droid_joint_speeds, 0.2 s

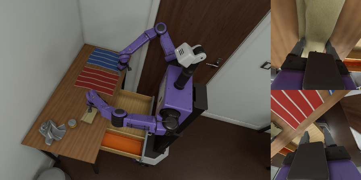R joints 135 47 31 114 91 70 -123, 458 -254 282, 0 0 -100, -50 -87 0, 51. L joints 85 8 60 52 -53 -75 -32, 603 78 135, 0 0 -100, -100 9 0, 75. Torso joints 829. Base. Camera 302 655 1365, 0 -58 -82, -97 -20 14

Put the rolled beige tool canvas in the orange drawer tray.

[0.00, 0.00, 0.00, 0.00, 0.00, 0.00, 0.00, 0.46, 0.00, 0.00, 0.00, 0.01, 0.00, 0.00, 0.01, 0.24, 0.000, 0.000, 0.000, 0.00]
